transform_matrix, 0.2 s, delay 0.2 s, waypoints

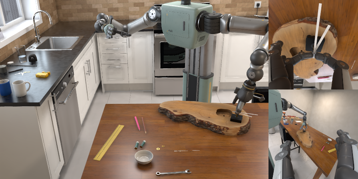R 426 -227 399, 1 100 -7, 96 1 28, 126, tips 0 -75 145, 23 74 147, 0 74 147, -23 74 147. L 294 566 85, 12 -23 -97, 89 45 0, 3, tips 0 13 129, 23 -87 140, 0 -7 131, -23 -88 140. Camera 1540 1221 863, -58 -69 -43, -75 66 -4
right matrix: -0.279 0.960 0.012 0.426 0.070 0.007 0.998 -0.227 0.958 0.279 -0.069 0.399; gripper: 0.126; thumb: 0.000 -0.075 0.145; index: 0.023 0.074 0.147; middle: 0.000 0.074 0.147; ring: -0.023 0.074 0.147
left matrix: -0.434 0.893 0.116 0.294 0.862 0.450 -0.233 0.566 -0.260 -0.001 -0.965 0.085; gripper: 0.003; thumb: 0.000 0.013 0.129; index: 0.023 -0.087 0.140; middle: 0.000 -0.007 0.131; ring: -0.023 -0.088 0.140

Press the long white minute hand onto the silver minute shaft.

right matrix: -0.278 0.960 0.008 0.426 0.070 0.012 0.997 -0.227 0.958 0.278 -0.070 0.399
left matrix: -0.436 0.893 0.114 0.294 0.862 0.451 -0.230 0.566 -0.257 -0.003 -0.966 0.075; gripper: 0.000; thumb: 0.000 0.009 0.127; index: 0.023 -0.079 0.145; middle: 0.000 0.001 0.127; ring: -0.023 -0.079 0.145
